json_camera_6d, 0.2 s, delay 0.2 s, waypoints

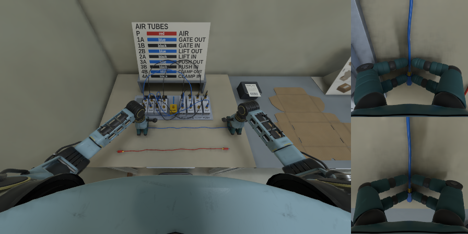R 351 70 748, 4 50 87, -1 -87 50, 5, tips 19 -10 109, 19 11 109, -19 11 109, -19 -11 109. L -196 74 747, -4 49 87, 1 87 -49, 5, tips 19 10 109, 19 -10 109, -19 -11 109, -19 11 109. Base. Head 0 60. Camera 681, 0 -50 -87
{"right": {"position": [0.351, 0.070, 0.748], "rotation": [-0.999, 0.032, 0.028, -0.014, -0.867, 0.498], "gripper": 0.005, "thumb": [0.019, -0.010, 0.109], "index": [0.019, 0.011, 0.109], "middle": [-0.019, 0.011, 0.109], "ring": [-0.019, -0.011, 0.109]}, "left": {"position": [-0.196, 0.074, 0.747], "rotation": [0.999, 0.012, 0.038, 0.008, 0.870, -0.493], "gripper": 0.005, "thumb": [0.019, 0.010, 0.109], "index": [0.019, -0.010, 0.109], "middle": [-0.019, -0.011, 0.109], "ring": [-0.019, 0.011, 0.109]}, "base": [0.000, 0.000, 0.000], "head": [0.001, 1.051]}

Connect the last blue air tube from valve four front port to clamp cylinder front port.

{"right": {"position": [0.351, 0.070, 0.748], "rotation": [-0.999, 0.031, 0.026, -0.014, -0.867, 0.498], "gripper": 0.000, "thumb": [0.019, -0.005, 0.109], "index": [0.019, 0.006, 0.109], "middle": [-0.019, 0.012, 0.109], "ring": [-0.019, -0.012, 0.109]}, "left": {"position": [-0.196, 0.074, 0.747], "rotation": [0.999, 0.012, 0.038, 0.008, 0.870, -0.493], "gripper": 0.000, "thumb": [0.019, 0.005, 0.109], "index": [0.019, -0.005, 0.109], "middle": [-0.019, -0.011, 0.109], "ring": [-0.019, 0.012, 0.110]}, "base": [0.000, 0.000, 0.000], "head": [-0.002, 1.051]}
